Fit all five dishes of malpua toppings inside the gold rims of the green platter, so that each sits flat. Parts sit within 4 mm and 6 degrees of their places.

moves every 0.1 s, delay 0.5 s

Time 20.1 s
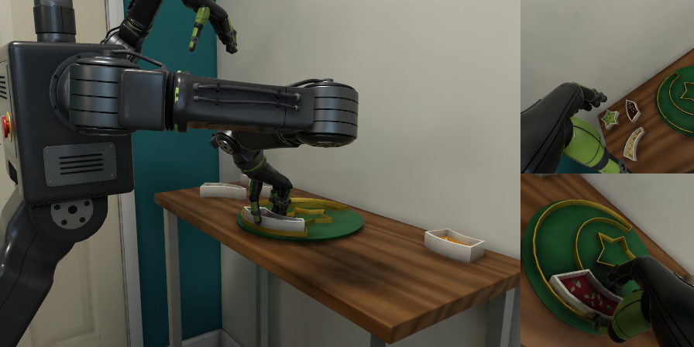C512 R505585508498600502579501561037t515520624i524572626m506572626r490543556l478542551e524520426 L470488556500600500416500446096t515512623i521394624m504394625r487393622l472396602e404490578

R500497499r500500504l500500502
R499485499r500500502e501488500
R500471499r500500502l501500502
R503465498
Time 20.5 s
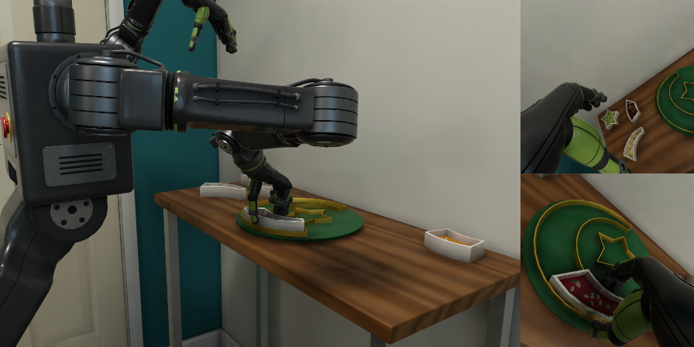C512 R505585507498600502579501561056t515511624i524582626m506582626r490542559l479540554e524520426 L470488556500600500416500446096t515512623i521394624m504394625r487393622l472396602e404490578

R509469495t500495500i500504500m500505500r500500502l500500502
R525480490500501500500l500500502
R543491484500502499500t500495500i500505500m500505500
R552496480500503499500t500494500i500506500m500506500e501494467
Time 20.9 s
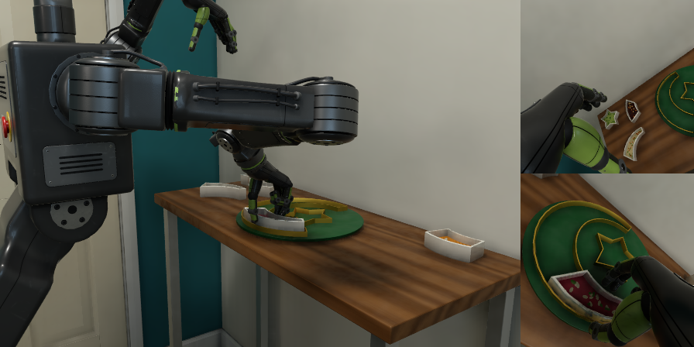C512 R505578508498600502579501561055t515512624i524582626m506582626r490541564l478540557e525516425 L470488556500600500416500446096t515512623i521394624m504394625r487393622l472396602e404490578

R554498480500503499500t500494500i500506500m500505500
R554499480500503499500t500491500i500508500m500508500
R553499481500503499500 L499499499
R553499481500503499500t500496500
